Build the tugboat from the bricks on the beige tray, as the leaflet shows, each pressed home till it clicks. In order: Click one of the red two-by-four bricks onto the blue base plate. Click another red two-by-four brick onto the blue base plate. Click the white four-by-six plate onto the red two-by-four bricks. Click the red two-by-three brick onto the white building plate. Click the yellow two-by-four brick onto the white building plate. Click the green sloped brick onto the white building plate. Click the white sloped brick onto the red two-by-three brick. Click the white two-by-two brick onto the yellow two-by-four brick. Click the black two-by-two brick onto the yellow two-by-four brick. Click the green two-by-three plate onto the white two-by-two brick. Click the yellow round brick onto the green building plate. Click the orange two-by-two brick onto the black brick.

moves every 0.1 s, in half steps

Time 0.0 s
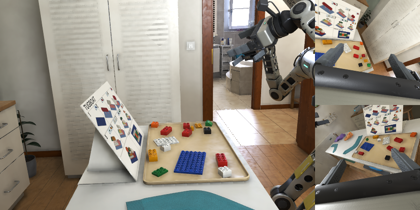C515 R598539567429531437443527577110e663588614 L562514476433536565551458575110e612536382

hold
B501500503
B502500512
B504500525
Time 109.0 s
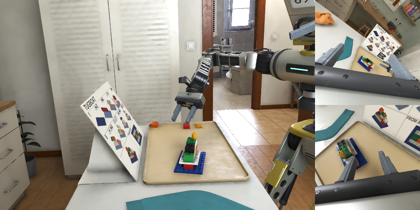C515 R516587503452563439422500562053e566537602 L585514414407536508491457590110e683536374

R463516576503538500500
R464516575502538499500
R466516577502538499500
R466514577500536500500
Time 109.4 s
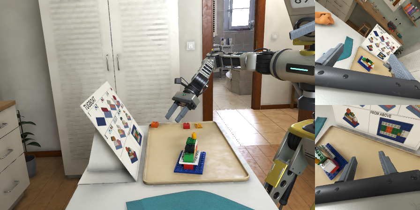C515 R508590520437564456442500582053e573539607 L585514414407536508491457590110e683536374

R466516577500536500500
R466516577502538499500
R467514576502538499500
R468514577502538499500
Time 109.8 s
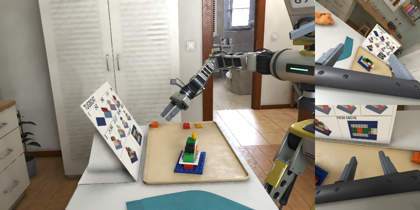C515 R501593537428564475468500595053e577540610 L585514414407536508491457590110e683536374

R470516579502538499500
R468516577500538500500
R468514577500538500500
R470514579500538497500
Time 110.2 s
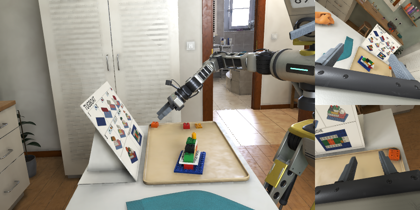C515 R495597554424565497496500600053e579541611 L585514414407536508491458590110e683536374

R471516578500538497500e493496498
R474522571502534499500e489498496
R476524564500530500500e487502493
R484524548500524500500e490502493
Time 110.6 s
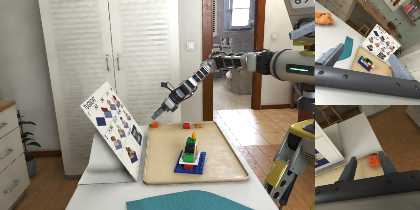C515 R489601570426566516521500598053e577541610 L585514414407536508491458590110e683536374

R489520531500516500500
R495516516
R498508504
hold
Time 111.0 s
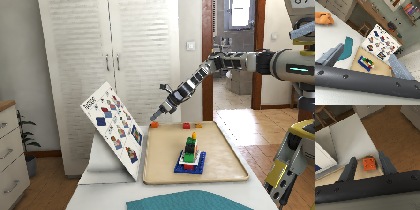C515 R488604573427566519526500597053e576541609 L585514414407536508491458590110e683536374

R500502497
hold
hold
R502520499
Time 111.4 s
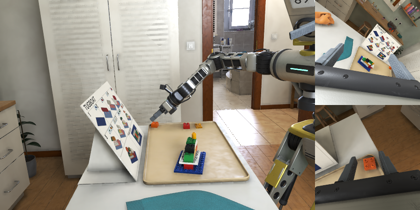C515 R488605572427566519526500597053e576541609 L585514414407536508491458590110e683536374

R502538499
R502532499
R501514502
hold
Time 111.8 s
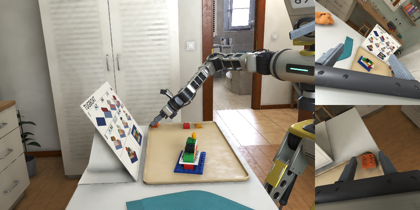C515 R489610572427566519526500597053e574543608 L585514414407536508491458590110e683536374

hold
hold
R502500499500500500460
R500500500500500500460
R500500500500500500466
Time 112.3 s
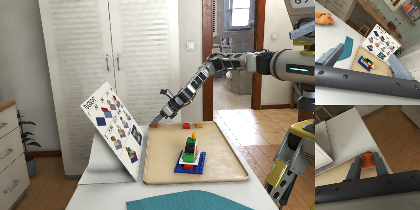C515 R489610572427566519526500597030e574543608 L585514414407536508491458590110e683536374

hold
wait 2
R500490497
R503478490
R509470473
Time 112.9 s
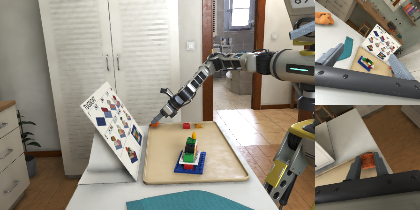C515 R489608571427566519526500597030e574542608 L585514414407536508491458590110e683536374

R515466451
R522470427
R528478408e455492464
R532482400
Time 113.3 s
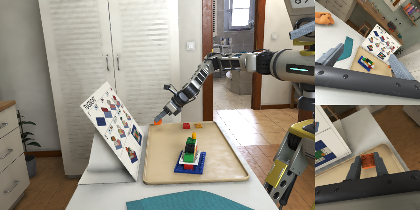C515 R494602556427566519526500597030e569541604 L585514414407536507491458590110e683536374

R533480399
R534482400
R532482400
R532480400500498500500e449492423
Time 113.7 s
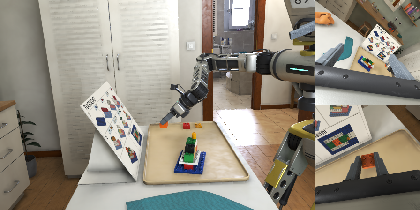C515 R501597534427566519526500597030e557541590 L585514414407536507491458590110e684536374

R532480400
R532480400
R533482399
R533482399
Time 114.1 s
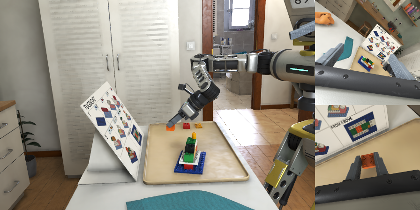C515 R508593511427566519525500597030e547540571 L585514414407536507491458590110e684536374

R532480400500498500500e477494401
R532480400e486488400
R532480400e494476396
R532480400500498500500e503472392
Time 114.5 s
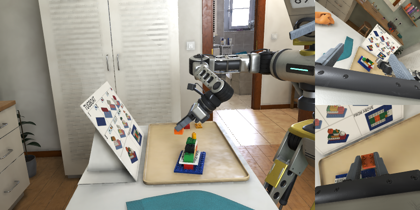C515 R514589489427566518525500597030e543538548 L585514414407536507491458590110e683536374

R533482402e510468399
R528490415e516478409
R522498433
R514506459
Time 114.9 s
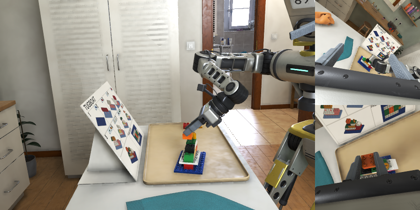C515 R520587470427566518524500597030e546534529 L585514414407536507491458590110e684536374

R507510480
R501510492
R500510497
hold
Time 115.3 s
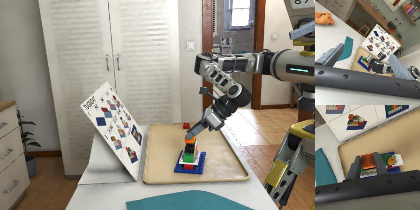C515 R521589467427566518524500597030e547535526 L585514414407536508491458590110e684536374

hold
hold
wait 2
R500506500
R500512500
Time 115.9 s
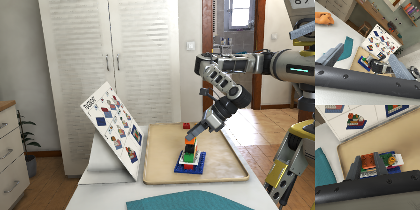C515 R521590467427566518524500597030e547536526 L585514414407536508491458590110e684536374

R500512500
R500508500
R500504500499500498500
R500504500
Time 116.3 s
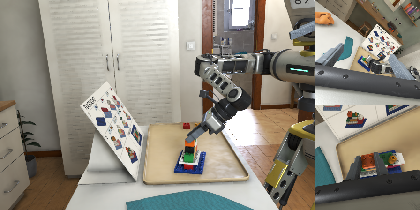C515 R521591467427566517524500597030e547537526 L585514414407536508491458590110e684536374

R500504500
R500506500
R500510500
R500514500
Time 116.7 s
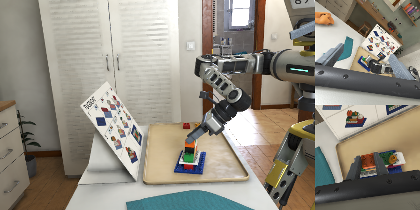C515 R521592467427566517524501597030e547537526 L585514414407536508491458590110e684536374

R500518500500500497500
R500522500
R500522500499500496500
R500524500
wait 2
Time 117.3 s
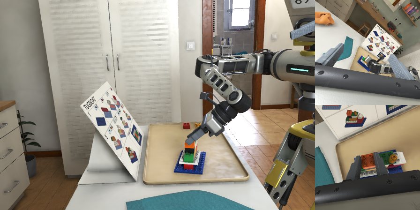C515 R521593467426565518524501597030e547538525 L586514414407536508491458590110e684536374

R500518500
R500510500501498494500
R500506500500498497500
R500502500
hold
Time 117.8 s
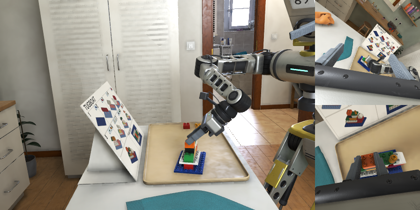C515 R521593467427566517523500597030e547538526 L585514414407536508491458590110e684536374

hold
R500502500502500499517
hold
hold
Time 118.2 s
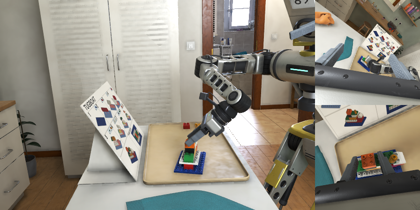C515 R521593467427566518523500597047e547538526 L585514414407536507491458590110e684536374

hold
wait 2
R507486502
R514470505
R527454509e502452503
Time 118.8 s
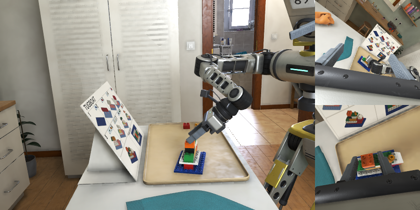C515 R523590468427566518523500597047e547536526 L585514414407536508491458590110e684536374

R543448513e507430500
R558448516500500500500e515418496
R567452522e524412492
R571454524e533408490
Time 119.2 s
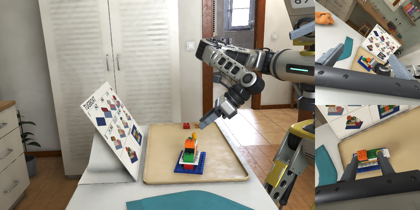C515 R534579471427566517523500597047e550519525 L585514414407536508491457590110e683536374

R568456523e539414488
R555466519e538428491
R538478514e532446493
R519488505e518472497
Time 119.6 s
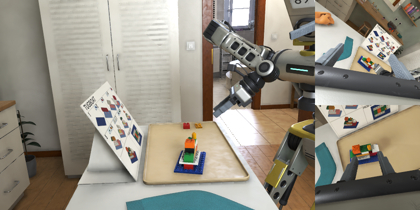C515 R547571475427566517523500597047e558503524 L585514414407536508491457590110e683536374

hold
R500500500
hold
hold
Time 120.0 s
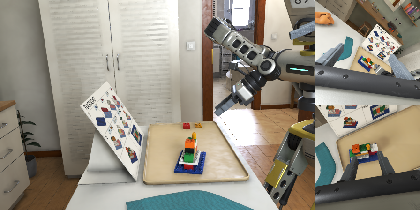C515 R547570475427566518523500597047e558502523 L585514414407536508491458590110e683536374

hold
hold
hold
hold
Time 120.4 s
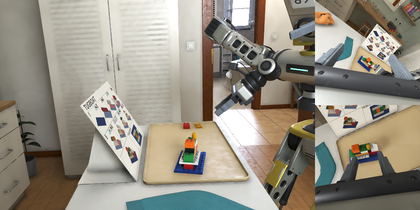C515 R547570475427566518523500597047e558502523 L585514414407536508491458590110e683536374

done
